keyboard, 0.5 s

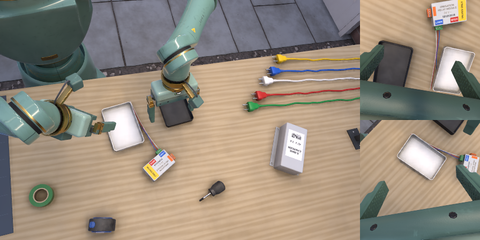R -110 643 248, 36 86 37, 90 -21 -38, 110. L 102 693 302, 9 97 -23, -93 0 -37, 110. Camera 857, 17 92 37, 98 -18 0

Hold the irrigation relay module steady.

-
